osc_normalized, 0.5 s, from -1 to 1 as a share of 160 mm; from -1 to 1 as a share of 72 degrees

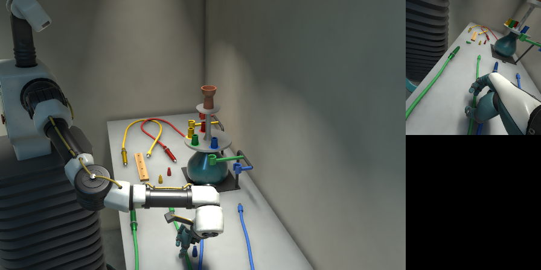R 288 -547 65, -28 13 -95, 43 90 0, 32, tips 15 24 124, 24 70 125, 7 70 125, -10 40 66, -21 39 60. Base. Camera -134 -1400 922, 45 78 -44, 87 -50 1

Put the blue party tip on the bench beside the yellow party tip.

[0.428, 0.028, 0.008, -0.001, -0.006, 0.005, 0.34, 0.000, 0.000, 0.000, 0.000, 0.000, 0.000, 0.000, 0.000, 0.000, 0.000, 0.000, 0.000, 0.000, 0.000, 0.000, 0.000, 0.000, 0.000]
